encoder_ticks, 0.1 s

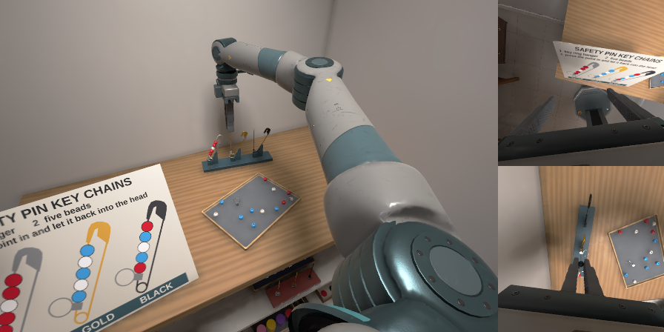R joints 102 52 -103 51 -82 92 -60, 695 -598 991, 0 0 -100, -85 52 0, 13. L joints 121 28 -91 104 -60 96 -103, 514 94 1172, 0 0 -100, 0 -100 0, 128. Torso joints 663. Base. Head -48 37. Camera 115 -66 1402, 54 -59 -60, -74 -67 0
3213,2639,881,2633,1110,3099,1367,13,3423,2370,1012,3232,1361,3144,879,128,663,0,0,2048,1506,2467

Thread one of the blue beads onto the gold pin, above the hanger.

3197,2643,882,2641,1109,3082,1371,11,3423,2370,1012,3232,1361,3144,879,128,663,0,0,2048,1507,2467
